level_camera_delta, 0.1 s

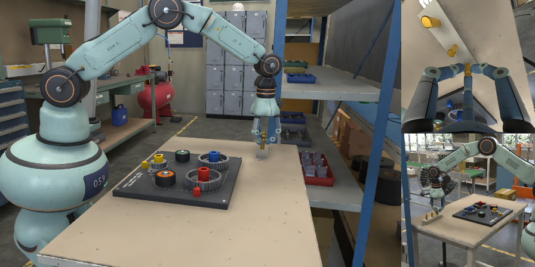R 211 304 995, 0 100 0, 25 0 -97, 15, tips 0 -17 145, 13 7 144, -13 7 144. Base. Camera 359, 0 27 96, 100 0 0

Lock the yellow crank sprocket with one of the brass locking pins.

R500500500500500500510t500497502i505503503m495503503 B500500500
